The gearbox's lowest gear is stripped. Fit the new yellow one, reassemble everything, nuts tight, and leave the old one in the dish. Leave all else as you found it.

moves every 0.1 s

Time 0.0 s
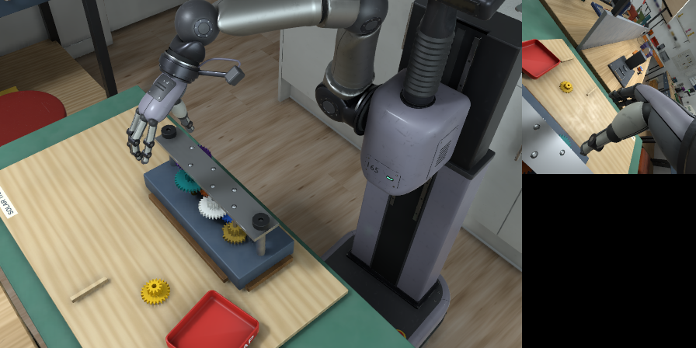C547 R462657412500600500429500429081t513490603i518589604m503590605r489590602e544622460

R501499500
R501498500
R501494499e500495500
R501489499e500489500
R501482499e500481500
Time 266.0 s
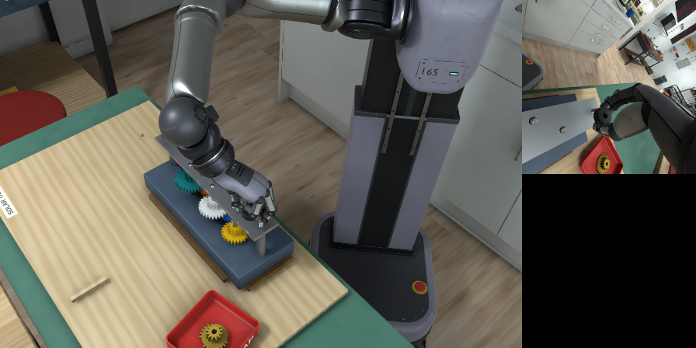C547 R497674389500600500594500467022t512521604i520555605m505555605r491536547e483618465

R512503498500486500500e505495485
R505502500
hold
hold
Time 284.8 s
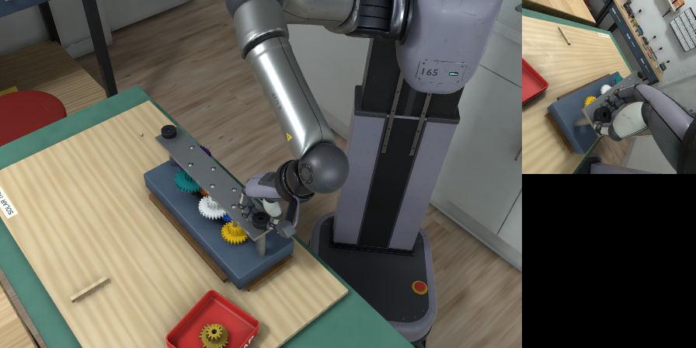C547 R501679389500600500420500560023t513521604i521556605m505557605r491537547e499607441

R501499500500492500500t500499500i500501500m500501500
R501499500500484500500t500497500i500502500m500503500
R501499501500467500500t500496500i500503500m500504500
R501499501500449500500i500503500e483497529
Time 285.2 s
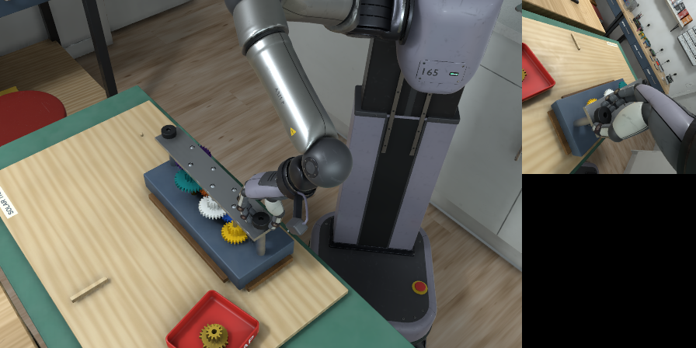C547 R501679389500600500410500543029t513518604i521559605m505560605r491537547e498606443

R501499501500438500500i500504500m500503500r500500501
R501499501500433500500r500499504
R501499501500432500500r500497505e468522557
R502499501500432500500i499501500r500498506
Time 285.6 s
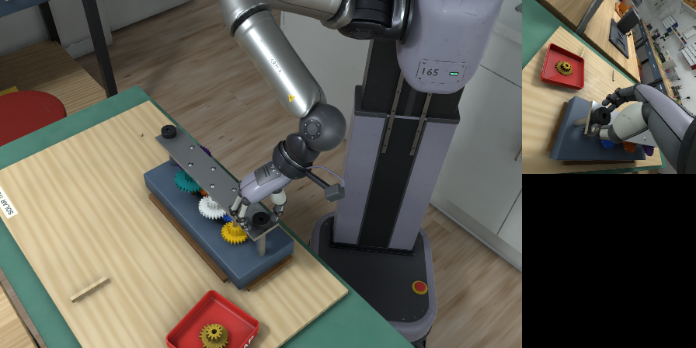C547 R501679389501600501406501467034t513516604i521563605m505563605r491535550e488608459

R502499501500435501500m501501500
R502499501499438501500r500500503
R503500500499439500500
R502501499500438500500e494571535
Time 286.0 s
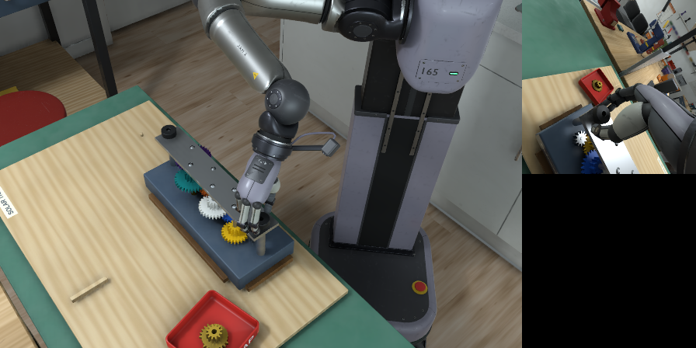C547 R501679390501600501455501411035t513516604i520563605m506563605r491534555e480628479

R501501499500438500500r500500501e499544522
R499500500500438501500
R500499500499438500500
R500498500499437500500
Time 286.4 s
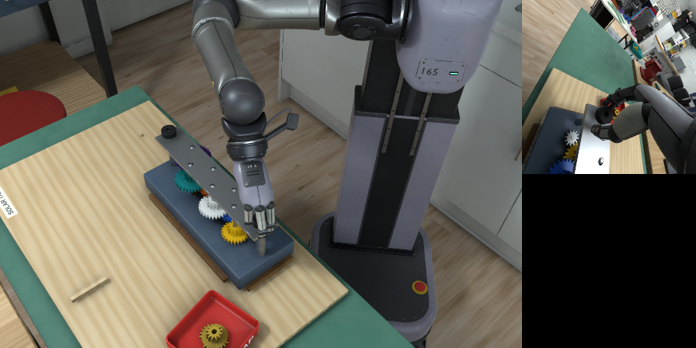C547 R501679390500600502529501404035t513516604i520563605m506563605r491534555e480638484

R500499500499437500500
R500498499499435500500
R501498498499434499500
R503497498499432499500
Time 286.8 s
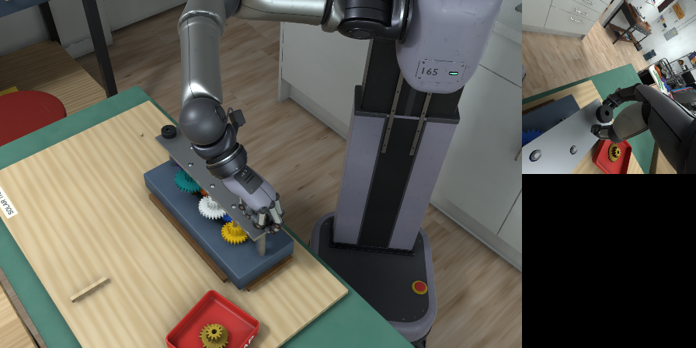C547 R500679390499600501588502452035t513516604i520564605m506564605r491534555e481623471

R504498498499431498500
R504498499500431498500
R504499499500431499500
R503499499500431500500
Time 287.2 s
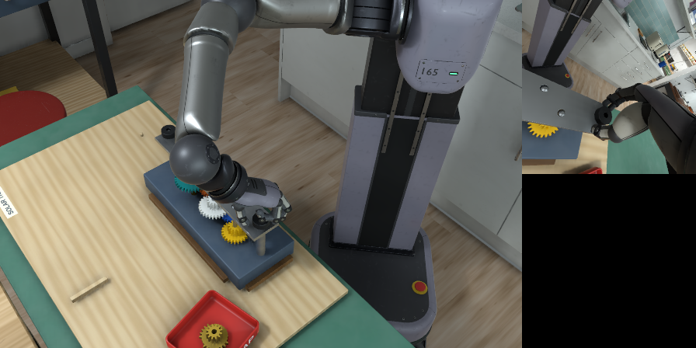C547 R501679389500600500597500522035t513516604i520564605m506564605r491534555e489617449

R502499500500437500500
R502499501501457500500
R501499501
R501499501500493500500
